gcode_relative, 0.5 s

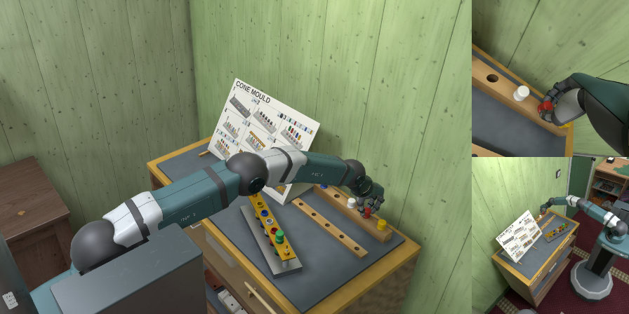R -17 -777 931, 0 0 -100, -12 -99 0, 16, tips 15 33 124, 24 64 125, 7 64 125. Base. Camera -603 150 1918, 64 -47 -60, -60 -80 -1

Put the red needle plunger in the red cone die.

G91 G1 X15.1 Y45.1 Z46.4 A-0.1 B0.0 C0.7 S1.3
M100 (thumb) -0.5 0.3 1.0
